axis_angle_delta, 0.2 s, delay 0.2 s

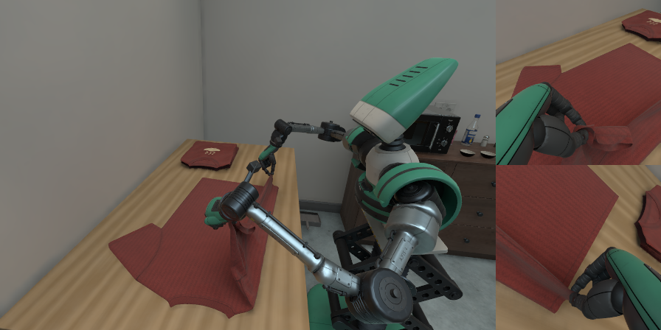R 465 -257 889, -33 3 -94, 94 -7 -33, 0, tips 14 42 124, 16 54 125, 6 45 63, -10 43 56, -22 42 51. L 561 243 976, -25 -50 -83, -93 36 7, 0, tips 14 -39 124, 16 -54 125, 6 -45 63, -10 -43 56, -22 -42 51. Base. Camera 457 855 1434, 9 -90 -42, -99 -12 4

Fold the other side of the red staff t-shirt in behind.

right position: 1.6 -0.3 -1.4; rotation: 0.02 1.00 0.02 3.0; thumb: 0.3 1.0 -0.4; index: 0.2 -1.0 -0.4; ring: 0.0 0.0 0.0; little: 0.0 0.0 0.0
left position: 3.9 -0.3 -3.1; rotation: 0.28 0.87 0.39 5.6; thumb: 0.2 -1.0 -0.3; index: 0.1 0.9 -0.3; middle: 0.0 0.0 0.0; ring: 0.0 0.0 0.0; little: 0.1 0.1 0.1
base: 0.0 0.0 0.0
